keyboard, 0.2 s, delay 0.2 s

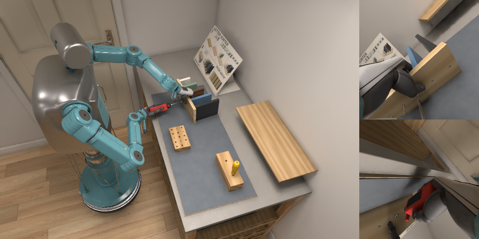R -112 1149 1021, 92 4 40, -36 50 79, 35, tips 6 21 123, 22 70 126, 5 74 126. L 49 1127 1052, 4 100 4, -92 5 -38, 9, tips 13 -38 123, 20 -62 126, -1 -62 126. Base. Camera 1219, 0 78 63, 100 0 0

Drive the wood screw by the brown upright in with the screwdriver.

R> x15 L> x9 thumb 0 1 1 index 0 -1 1
